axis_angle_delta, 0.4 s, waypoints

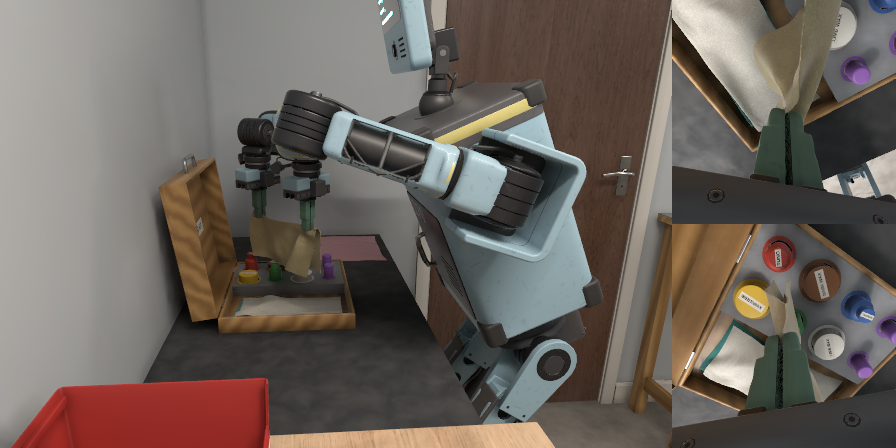R 483 -239 1010, 0 -1 -100, -71 -70 1, 2. L 361 -117 1010, 0 0 -100, -71 -70 0, 2. Base. Camera 385 978 1332, -8 -96 -28, -100 8 0

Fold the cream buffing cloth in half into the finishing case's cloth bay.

right position: 0.0 -0.1 0.0; rotation: 0.38 0.10 0.92 0.6; gripper: 0.0
left position: 0.0 -0.1 0.0; rotation: 0.16 0.08 0.98 0.8; gripper: 0.0
base: 0.0 -0.1 0.0
